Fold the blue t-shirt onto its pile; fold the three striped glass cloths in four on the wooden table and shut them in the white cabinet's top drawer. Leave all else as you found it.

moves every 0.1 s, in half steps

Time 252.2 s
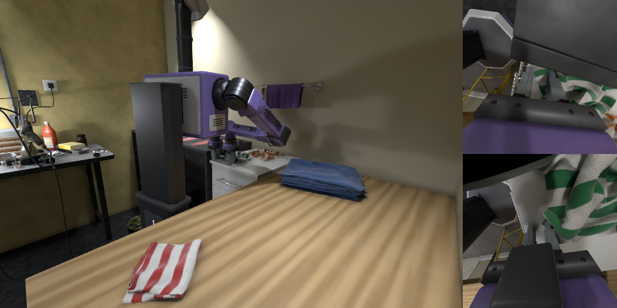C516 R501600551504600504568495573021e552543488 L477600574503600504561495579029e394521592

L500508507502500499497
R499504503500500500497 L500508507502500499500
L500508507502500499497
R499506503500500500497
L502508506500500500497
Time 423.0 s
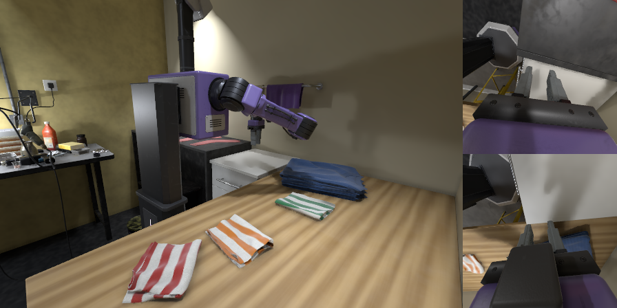C516 R534564528500600500565500576031e567528457 L472562586500600501565500576032e386502597

B474501500
B458500502
B446500507
B440500506
B439500505
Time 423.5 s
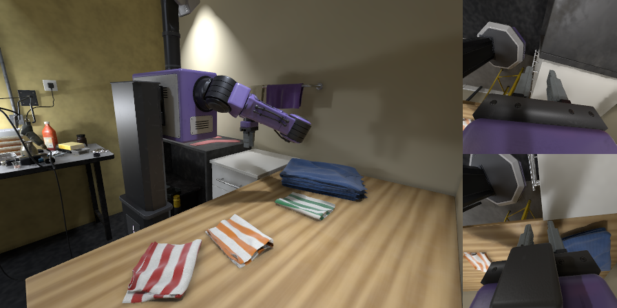C516 R521564511500600500566500576031e553528440 L459562570500600501566500576032e374502582

B445499505
B457499505
B472499504
hold
hold
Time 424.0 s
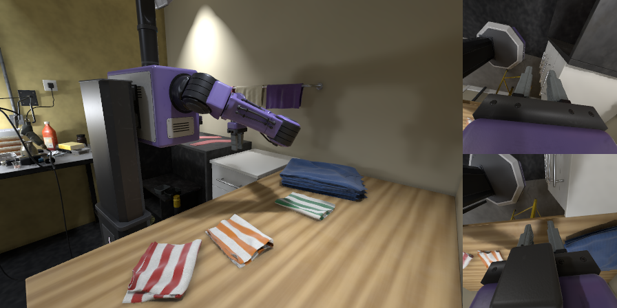C516 R507564497500600501565499576031e541528427 L445562556500600501565499576032e360502567

hold
hold
hold
hold
hold
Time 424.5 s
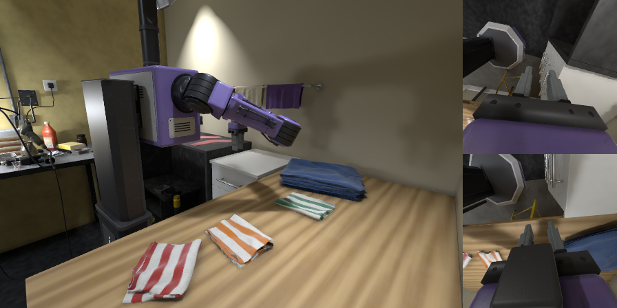C516 R508564498500600500565500576031e541528427 L446562557500600501565500576032e360502568

hold
hold
hold
hold
R487516509505502496500 B500500500
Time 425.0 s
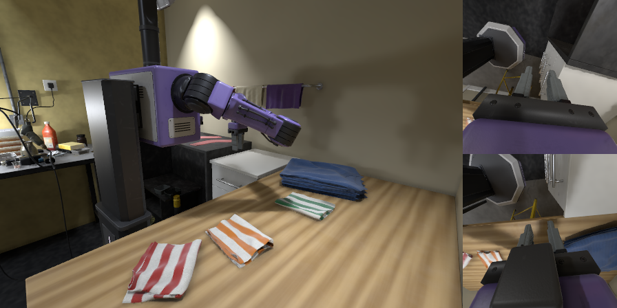C516 R508564498500600500565500576031e541528427 L447562557500600501565500576032e360502568

R476536521509502489500
R459564535517504483500e471558491
R448584544523506478500e458574494
R442598549527508477500e448584492
R442604549530510474500e446580489
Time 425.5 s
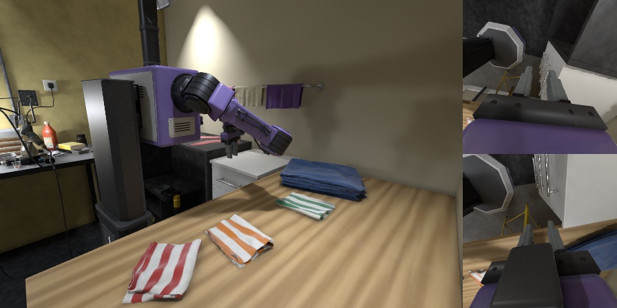C516 R501577504512599511566484573031e535539431 L447562557500600501565500576032e360502568

R448608547530510474500e447572485
R454610547529508472500e453558485
R465610551528504474500e460544490
R478610558528502474500e469530498
R495610565526500475500e478518505
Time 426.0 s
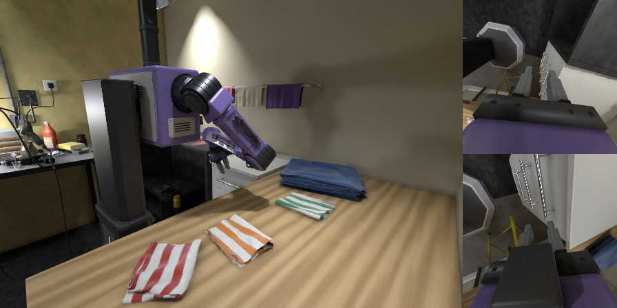C516 R493597514529592528565460565031e523553433 L446562557500600501565500576032e360502568

R509606569523500478500e483510514
R515588564518498482500e490502516
R517568551515498487500e496500511
R512540532511498491500
hold
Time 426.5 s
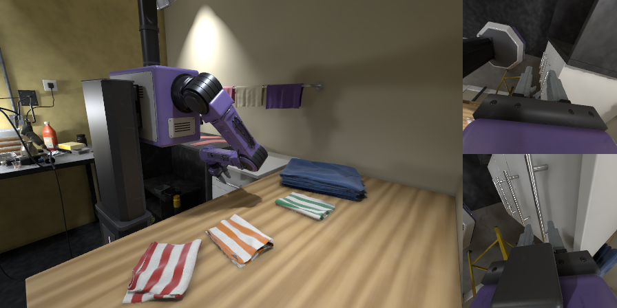C516 R495616527542581540558442558031e517555439 L446562557500600501565500576032e361502568

hold
hold
hold
hold
R498504504
R500504506
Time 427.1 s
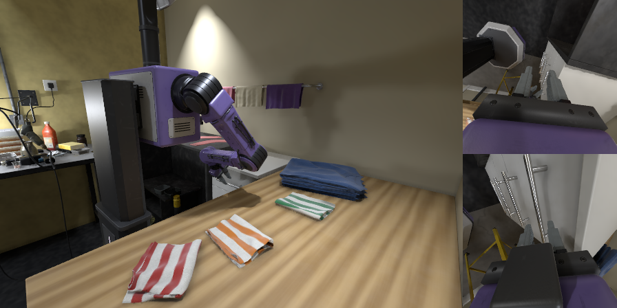C516 R495617527542581541557441557031e517555439 L446562557500600501565500576032e360502568

hold
hold
hold
R501510504
R505518509
R510528515
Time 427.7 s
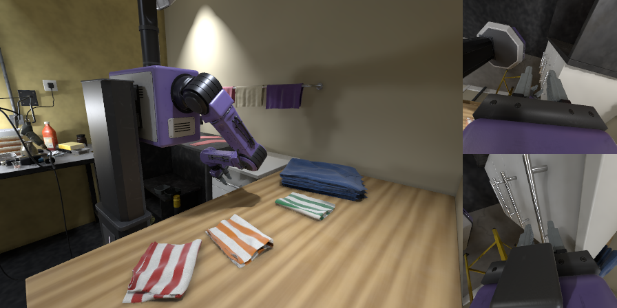C516 R496619528542581541557441557031e517555440 L446562557500600501565500576032e360502568

R514536520
R518542521
R518542521
R516536518e514486507
R512526514e516484507
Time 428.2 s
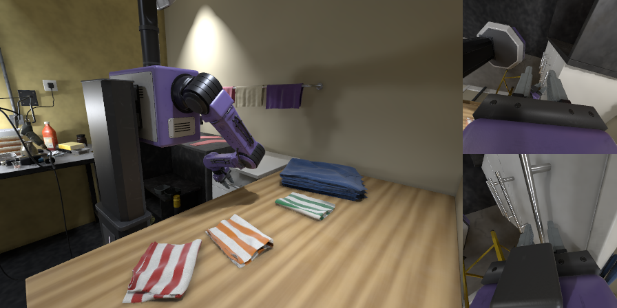C516 R499626532542581541557441557031e516554444 L446562557500600501565500576032e360502568

R508516509e518484500
hold
hold
hold
R498502501500500500468
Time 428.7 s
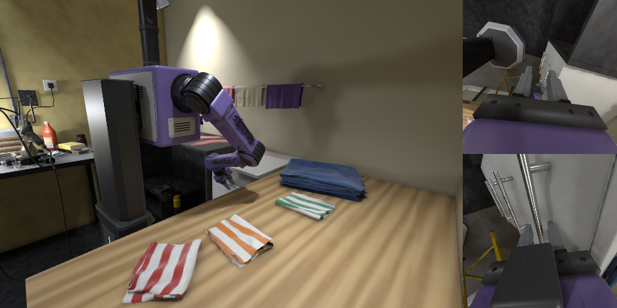C516 R500628533542581541557441557030e517553446 L446562557500600501565500576032e360502568

hold
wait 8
R495504497
R489504493
R483504486
R476502478e517496483
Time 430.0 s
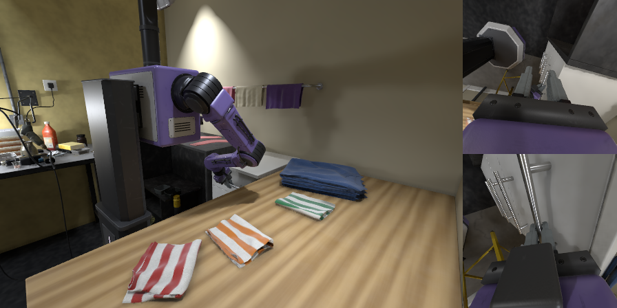C516 R500628532542581542557441557011e517553446 L447562557500600501565500576032e360502568

R468502472e520492483
R466504469e520492486
R469504474
R477504480
hold
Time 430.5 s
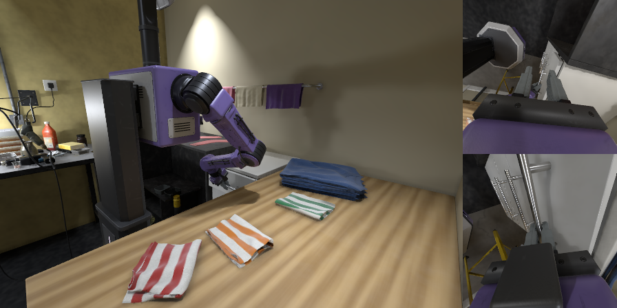C516 R495628527542580542557441557011e517552445 L446562557500600501565500576032e360502568

hold
R497504500
hold
hold
R491504492
R481504484
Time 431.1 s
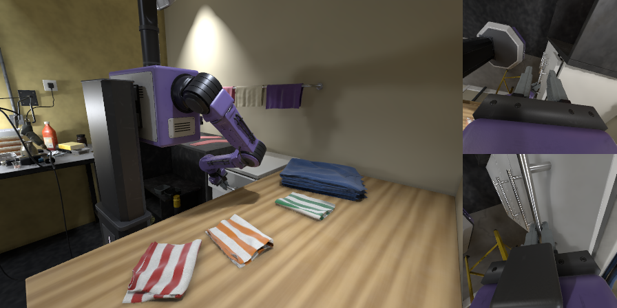C516 R494628526542581542557441557011e517552445 L447562557500600501565500576032e360502568

R468504472
R460504463
R452504457e513498484
R451504455e513496484
R451504455e513492491
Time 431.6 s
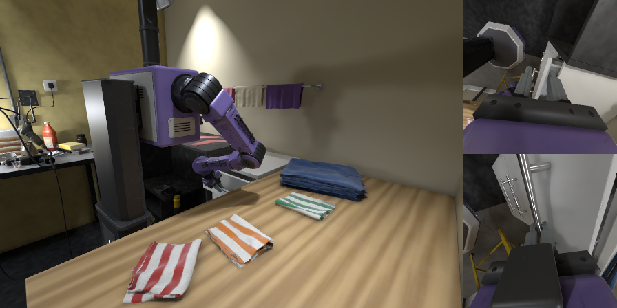C516 R486627518542580542557441557011e517554443 L446562557500600501565500576032e360502568

R452504457e512494492
R451504455
R452504457
R451504455e505502485
R451504455e506498492
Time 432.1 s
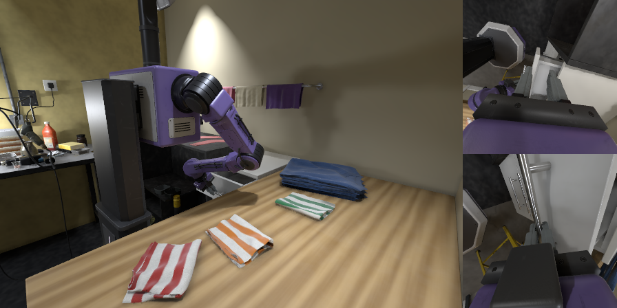C516 R477627509542580542557441557011e516555443 L447562557500600501565500576032e360502568

R451504455e505498493
R452504457e505500496
R452504457e503500497
R451504455e500502494
R451504455
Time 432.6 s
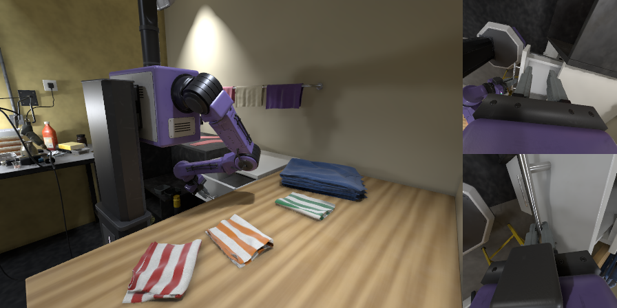C516 R468627501543580541557441557011e513556444 L447562557500600501565500576032e360502568

R451504455e495506488
R451504455e496504495
R451504455
R451504455
R452504457
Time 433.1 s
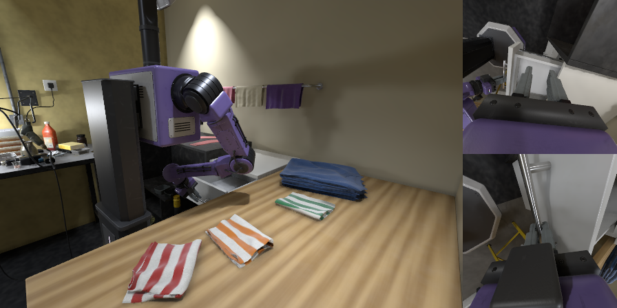C516 R458627490543580541557441557011e508559443 L447562557500600501565500576032e361502568

R460504463
R467504470e499504490
R480504483
hold
hold
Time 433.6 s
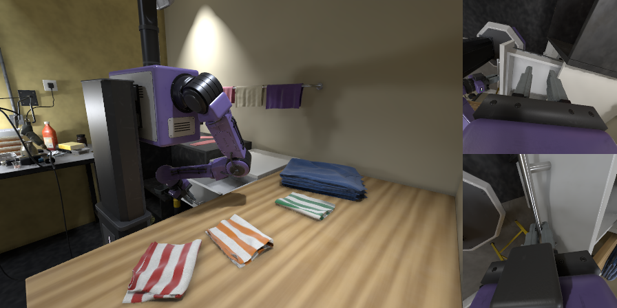C516 R453627486543581541557441557011e505561442 L446562557500600501565500576032e361502568

R497504500
hold
R497504500500500500520
hold
hold
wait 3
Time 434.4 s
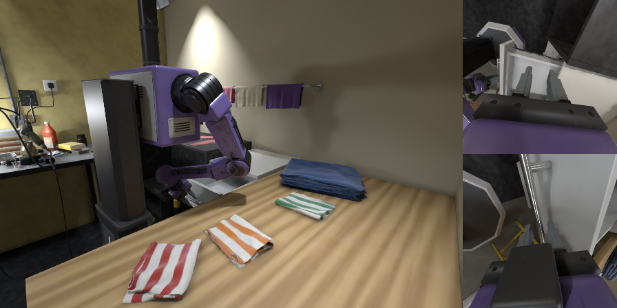C516 R453628485542581541557441557031e505561442 L446562557500600501565500576032e360502568

R497500500
R489488493
R483474486498500501500
R482456482492500509500
R490446482483500517500
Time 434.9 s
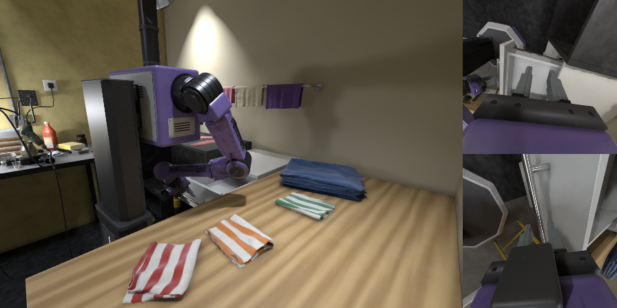C516 R451624483541582540558442557031e505562440 L446562557500600501565500576032e360502568

R503444485475500524500
R512446487469500529500
R522444486468500530500e580460471
R528436484468500533500e584454465
R538430483468500533500e587446457
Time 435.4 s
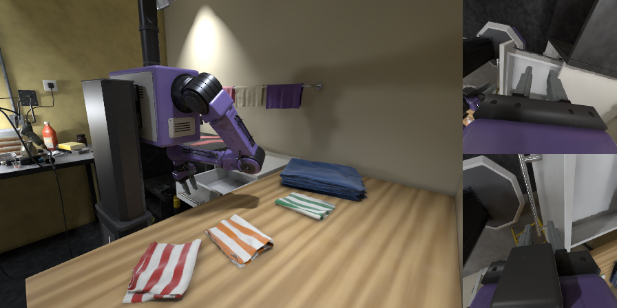C516 R454610479520596520568471568031e516557437 L446562557500600501565500576032e360502568

R549426484468500533500e590434452
R565432487472500526500e590428439
R577442489477500520500e585426427
R591456493485500513500e575426415
R601466498489502509500e567424406
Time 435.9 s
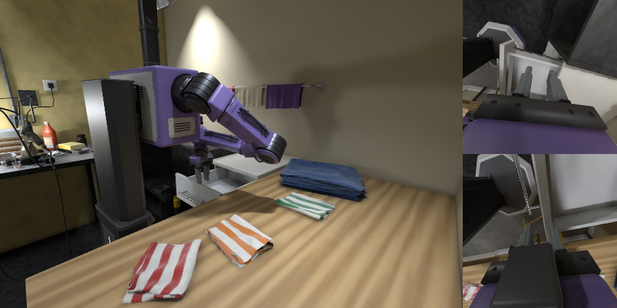C516 R470597476504600504571495571031e532544429 L446562557500600501565500576032e360502568

R606472501494502505500e557426401
R609474501495500504500e545426399
R608476494495498504500e535426394
R607476487494496502500e527426393
R607476480497492500500e517426388
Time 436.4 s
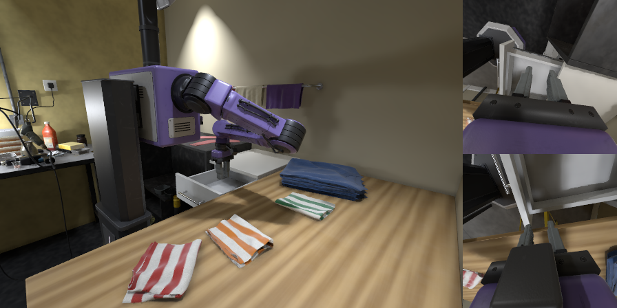C516 R491592475500600501570499571031e541530412 L447562557500600501565500576032e360502568

R604476474499488498500
R603476467500486500500
R602478463500486500500
R601478458500486500500
R597480456499486498500
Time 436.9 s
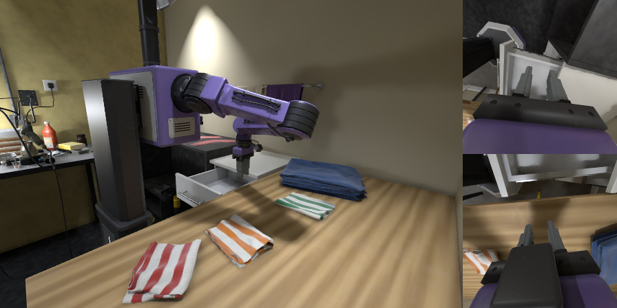C516 R515586467500600501562500578031e542516393 L446562557500600501565500576032e360502568

R581484460499488498500
R562488468499490498500
R534494481
R515498493
hold
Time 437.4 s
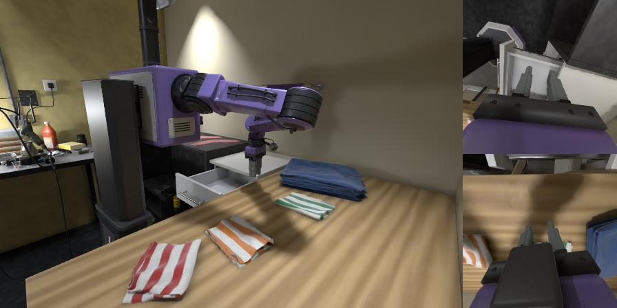C516 R526584461501600500558499581031e539508383 L446562557500600501565500576032e360502568

hold
R497502503
hold
hold
hold
R494500502
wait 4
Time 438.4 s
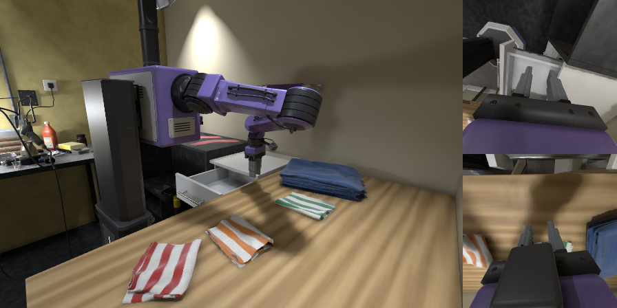C516 R526584461501600500558500581031e539508383 L446562557500600501565500576032e360502568

B500500495
B500500487
B500500475
B500500465
R499502501 L500502500 B500500455
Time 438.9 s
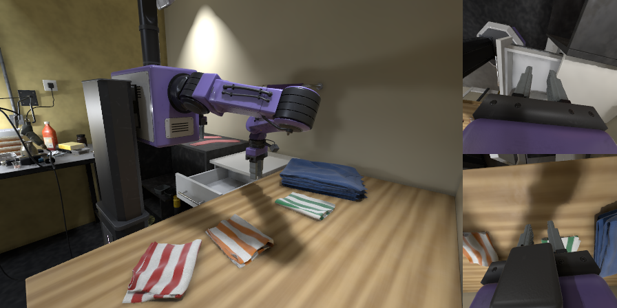C516 R527584453501600500564500577031e535508377 L454562554500600501570500571032e368502571

B500500447
R497502500 B500500438
B500500431
B500500424
L500502500 B500500420
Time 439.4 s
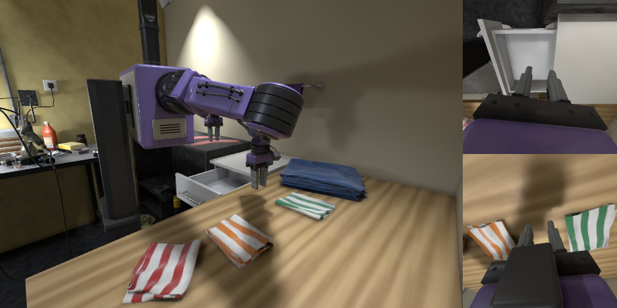C516 R526584431501600500578500563031e517508353 L476562545500600501583500556032e396502579

B500500416
B500500413
B500500411
B500500409
B500500411
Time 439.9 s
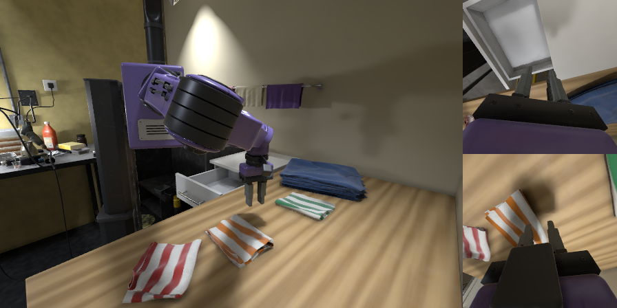C516 R517584397500600500594500534031e485507327 L507563521499600500597500526032e436502579

B499500414
B499500417
B500500422
B501500428
B501500436
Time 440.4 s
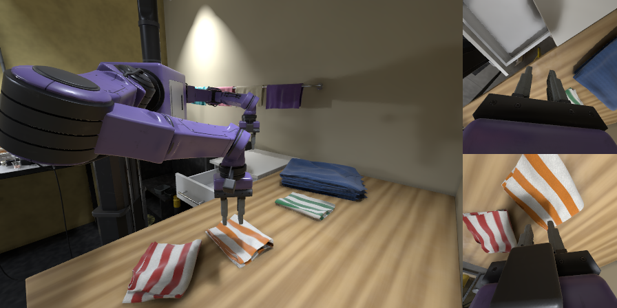C516 R499584372500600500600500507031e449507313 L523562494500600501600500499032e472502569

B500500444
B500500453
B500500461
L497498486 B500500471
R501506492 B500500481
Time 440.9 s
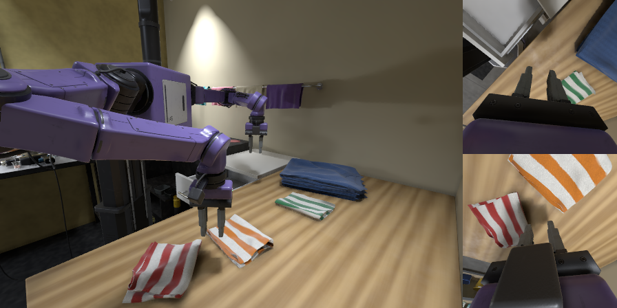C516 R488584360500600500600500493031e425505309 L528562477500600501599500485032e493501557

hold
hold
L498502511
hold
hold
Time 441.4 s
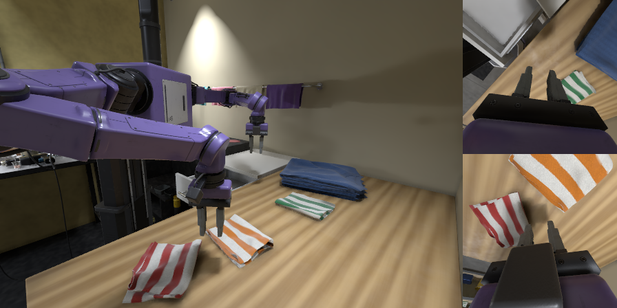C516 R488584361500600499600500492031e424506309 L528562478500600500599500484032e494501556

hold
hold
hold
R496502501500500500506 L497504482500494500506
R493506497500500502500 L495508458500488500500
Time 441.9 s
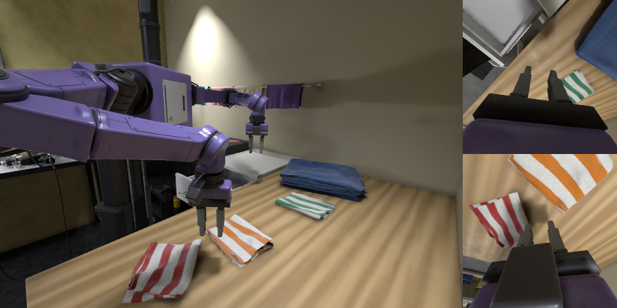C516 R488584361500600499600500492033e424506309 L528563478500600500599500485035e495501556

R491510493 L494514424500480500500
R489512492501500504500 L492520402500474500500e566510420
R487512492501500504500 L492526388500470500500
R485512492501500506500 L489528384498468500500
R485512492 L487532385498466498500e557514393
